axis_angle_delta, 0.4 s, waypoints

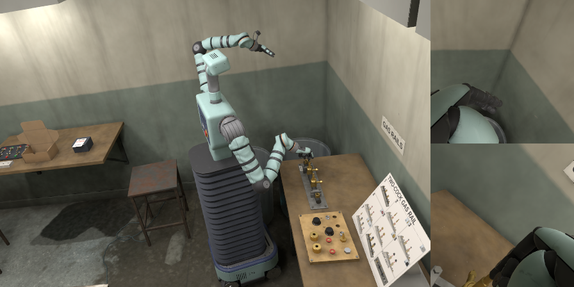R 418 -220 114, 24 -4 -97, 88 -42 23, 0, tips 18 37 68, 14 42 105, 5 37 62. L 421 241 598, 65 -55 -53, -41 -84 36, 81, tips 13 10 103, 18 -89 104, 3 -89 105. Base. Camera -292 -1665 1287, 12 84 -53, 96 -24 -16

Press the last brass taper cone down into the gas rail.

right position: -0.2 0.1 -1.5; rotation: 0.03 1.00 0.01 1.4; thumb: 0.0 0.0 0.0; index: 0.0 -0.2 -0.1; middle: 0.0 0.0 0.0
left position: 0.3 -0.2 0.0; rotation: 0.59 0.81 0.00 0.3
base: 0.0 0.0 0.0
